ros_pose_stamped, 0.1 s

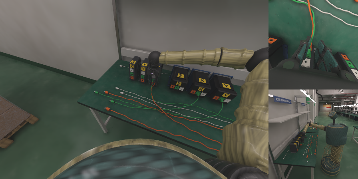R 720 -244 129, 14 -8 -99, 50 87 0, 25. Base. Head -8 47. Camera 128 -12 679, 68 -9 -73, -14 -99 0
pose: {position: {x: 0.7196, y: -0.2435, z: 0.1292}, orientation: {x: 0.257, y: 0.963, z: -0.021, w: 0.077}}
gripper: {position: 0.0250}
base: {forward: 0.0000, left: 0.0000, turn_left: 0.000}
head: {pan: -0.138, tilt: 0.818}

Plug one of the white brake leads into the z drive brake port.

pose: {position: {x: 0.7117, y: -0.2072, z: 0.1417}, orientation: {x: 0.190, y: 0.979, z: -0.016, w: 0.071}}
gripper: {position: 0.0600}
